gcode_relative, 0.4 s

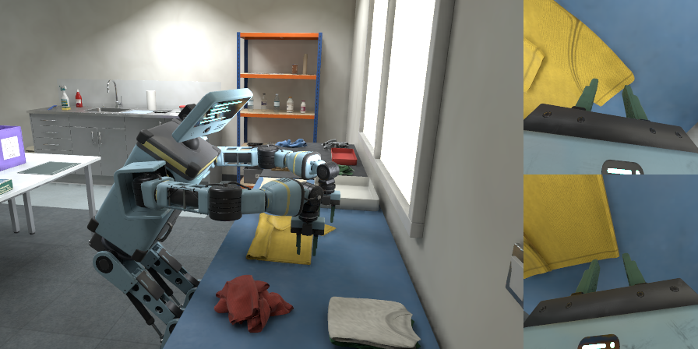R 613 -198 49, 0 0 -100, 100 -2 0, 42. L 678 114 48, 0 0 -100, 100 -1 0, 45. Base. Camera 631 -1428 662, -14 95 -27, 99 15 2

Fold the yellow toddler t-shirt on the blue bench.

T1 G91 G1 X-0.4 Y0.1 Z-27.0
T2 G91 G1 X3.0 Y-3.1 Z-26.1
